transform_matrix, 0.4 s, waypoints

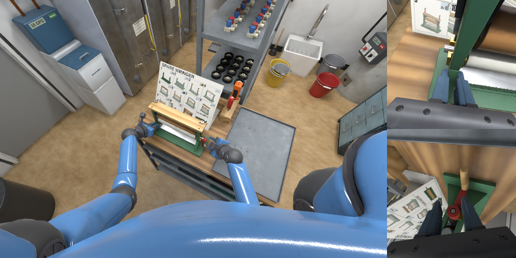R 454 -161 967, 68 22 -70, -68 53 -50, 38. L 642 133 923, 61 -47 -64, -61 -79 0, 16. Base. Camera 97 -11 1748, 50 -8 -86, -16 -99 0
right matrix: -0.259 -0.684 0.682 0.454 -0.818 0.531 0.223 -0.161 -0.514 -0.500 -0.697 0.967; gripper: 0.038
left matrix: 0.509 -0.611 0.607 0.642 -0.393 -0.792 -0.468 0.133 0.766 0.000 -0.643 0.923; gripper: 0.016
base: 0.000 0.000 0.000

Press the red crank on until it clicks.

right matrix: -0.258 -0.683 0.683 0.460 -0.817 0.531 0.223 -0.151 -0.515 -0.501 -0.695 0.969
left matrix: 0.509 -0.611 0.606 0.642 -0.393 -0.791 -0.468 0.133 0.766 0.000 -0.643 0.923; gripper: 0.000
base: 0.000 0.000 0.001
